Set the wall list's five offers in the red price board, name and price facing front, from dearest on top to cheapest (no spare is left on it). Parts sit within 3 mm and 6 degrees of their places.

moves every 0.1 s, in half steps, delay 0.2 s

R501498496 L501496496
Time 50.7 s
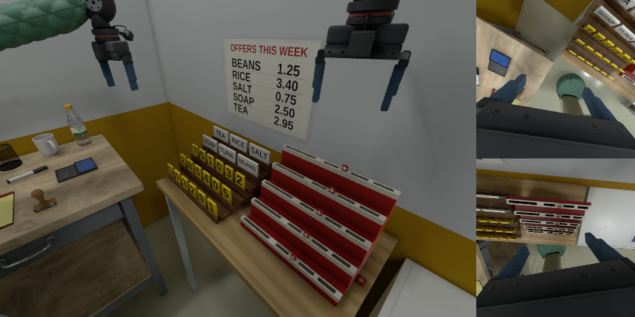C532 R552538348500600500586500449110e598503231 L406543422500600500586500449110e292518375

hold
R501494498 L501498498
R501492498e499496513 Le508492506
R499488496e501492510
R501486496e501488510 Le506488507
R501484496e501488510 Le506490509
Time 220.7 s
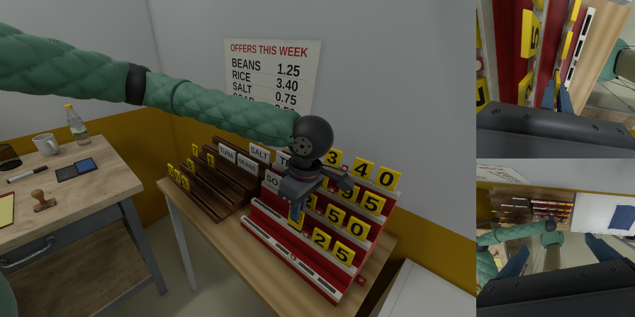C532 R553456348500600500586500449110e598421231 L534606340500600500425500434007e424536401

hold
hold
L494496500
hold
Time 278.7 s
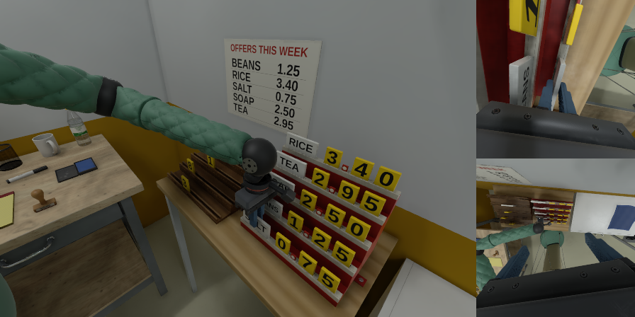C532 R553456348500600500586500449110e598421231 L510623350500600500425500434013e398545404

hold
hold
hold
hold
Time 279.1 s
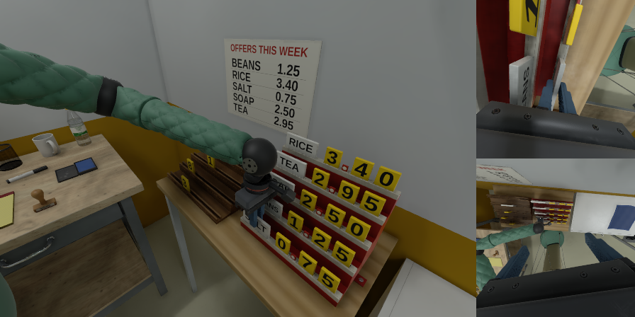C532 R553456348500600500586500449110e598421231 L510623350500600500425500434013e398545404

L496482501500500500509
L496464499
L495434497
L492410494
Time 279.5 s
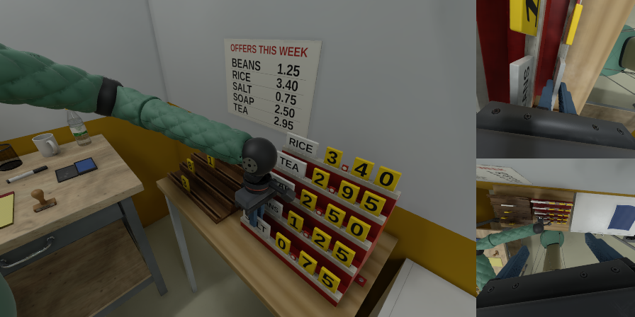C532 R553456348500600500586500449110e598421231 L509620351500600500425500434013e398543405

L487392491
L479392483500500500540e499452519
L469392477500500500540e495448520
L459396472498500501527
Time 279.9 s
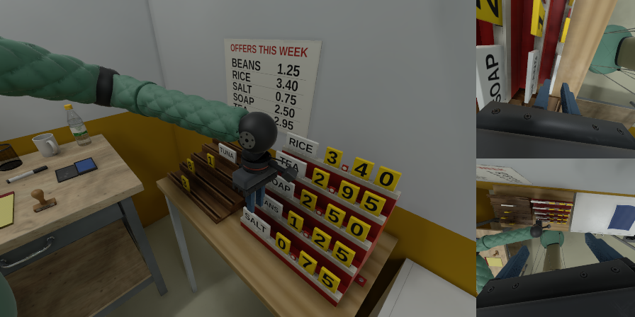C532 R553456348500600500586500449110e598421231 L508601349500600500425500434032e397534409

L452400468
L449404464
L444406461
L441412460
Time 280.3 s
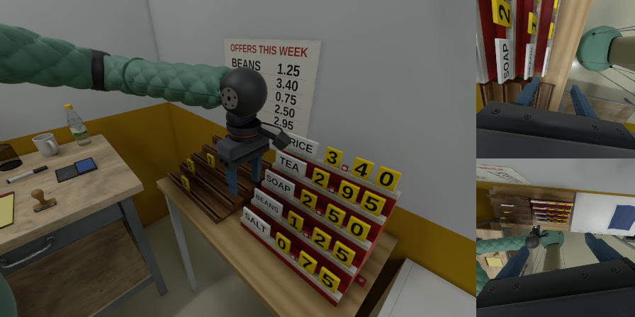C532 R553456348500600500586500449110e598421231 L499580343500600500425500434070e393525412

L446424463
L458442468
L469460477
L480476487
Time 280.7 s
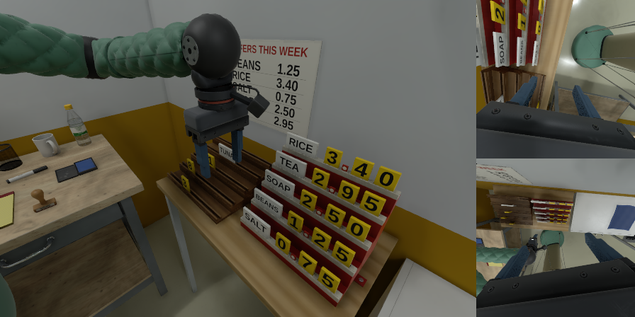C532 R553456347500600500586500449110e598421231 L488562336500600500425500434070e391518414

L488488493
L495494497
hold
hold
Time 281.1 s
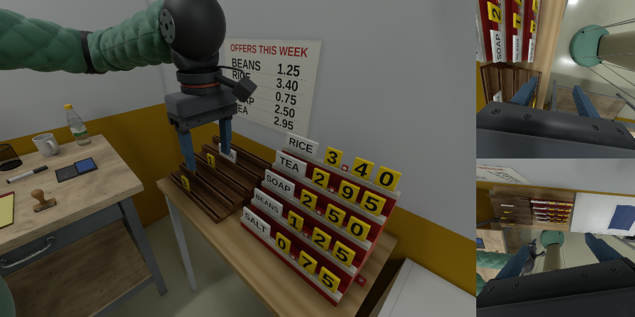C532 R553456348500600500586500449110e598421231 L485558333500600500425500434070e391516415

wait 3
L497498497
hold
L498498499
hold
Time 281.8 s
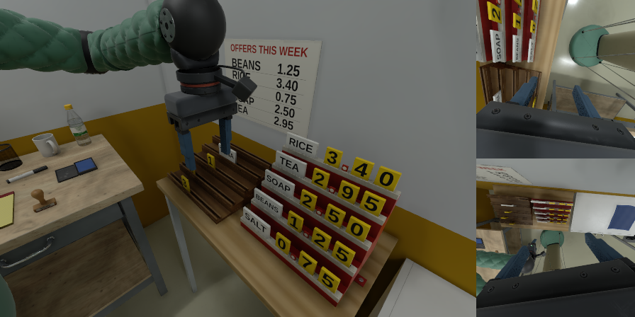C532 R553456348500600500586500449110e598421231 L485558333500600500425500434070e391516415

hold
hold
hold
hold
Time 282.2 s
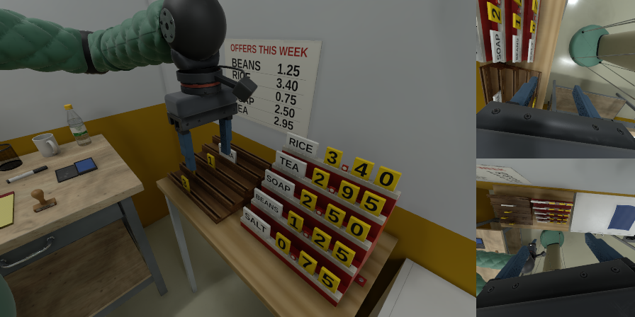C532 R553456348500600500586500449110e598421231 L485558333500600500425500434070e391516415

hold
hold
hold
hold
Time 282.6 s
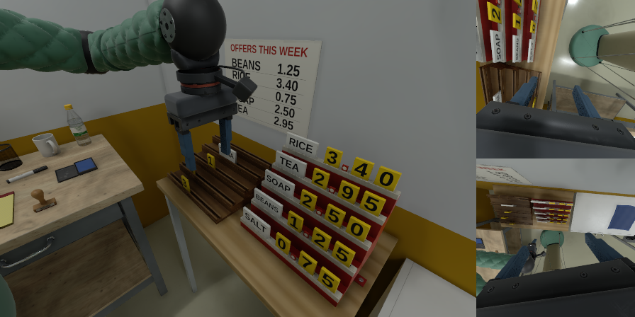C532 R553456348500600500586500449110e598421231 L485558333500600500425500434070e391516415

done
